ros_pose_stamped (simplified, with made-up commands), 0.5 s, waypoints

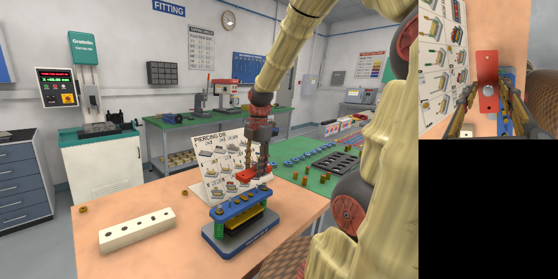R 450 -143 175, 0 0 -100, -99 -16 0, 51. Base. Camera -44 337 496, 83 -47 -29, -49 -87 1
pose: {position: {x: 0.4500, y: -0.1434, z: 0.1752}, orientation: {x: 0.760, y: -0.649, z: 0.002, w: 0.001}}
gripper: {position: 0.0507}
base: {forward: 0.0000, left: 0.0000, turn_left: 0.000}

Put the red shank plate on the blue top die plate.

pose: {position: {x: 0.3910, y: -0.0541, z: 0.2155}, orientation: {x: 0.759, y: -0.651, z: -0.001, w: -0.004}}
gripper: {position: 0.0412}
